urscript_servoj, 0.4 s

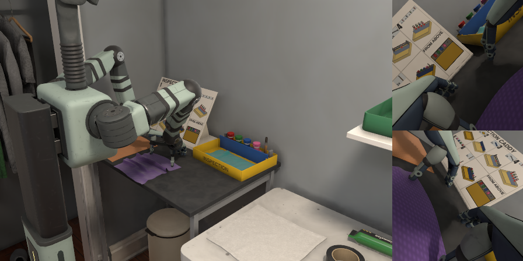R joints 102 -4 40 93 15 28 -29, 504 84 18, 6 12 -99, 84 53 12, 81, tips 12 -11 103, 18 89 104, 3 89 106, -11 90 102. L joints 115 15 0 113 -13 39 -19, 510 219 19, 12 -11 -99, -99 0 -13, 81, tips 12 10 103, 18 -87 105, 3 -89 106, -11 -90 102. Torso joints 780. Base. Camera -386 -1096 757, 60 70 -38, 76 -65 0
servoj([1.7806, -0.0673, 0.6971, 1.6157, 0.2592, 0.4819, -0.5085]) # right
rq_move(0) # right
set_thumb([0.012, -0.011, 0.103]) # right
set_index([0.018, 0.089, 0.104]) # right
set_middle([0.003, 0.089, 0.106]) # right
set_ring([-0.011, 0.090, 0.102]) # right
servoj([2.0147, 0.2584, -0.0021, 1.9685, -0.2273, 0.6862, -0.3268]) # left
rq_move(0) # left
set_thumb([0.012, 0.010, 0.103]) # left
set_index([0.018, -0.087, 0.105]) # left
set_middle([0.003, -0.089, 0.106]) # left
set_ring([-0.011, -0.090, 0.102]) # left
set_torso([0.780])
set_base([0.000, 0.000, 0.0000])

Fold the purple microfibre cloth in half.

servoj([1.7687, -0.0768, 0.6932, 1.5759, 0.2530, 0.4577, -0.5159]) # right
set_thumb([0.012, -0.011, 0.104]) # right
set_index([0.018, 0.089, 0.105]) # right
servoj([2.0043, 0.2568, 0.0009, 1.9339, -0.2219, 0.6627, -0.3177]) # left
set_thumb([0.012, 0.010, 0.104]) # left
set_index([0.018, -0.090, 0.105]) # left
set_ring([-0.010, -0.090, 0.102]) # left
set_base([0.000, 0.000, -0.0001])
